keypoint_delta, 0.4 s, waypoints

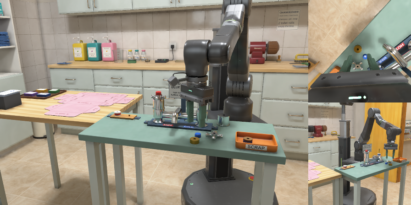R 131 283 766, 1 100 0, -52 0 85, 46. Camera 1175, -1 27 96, 100 3 0

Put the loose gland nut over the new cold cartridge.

R496535490511500508488501491
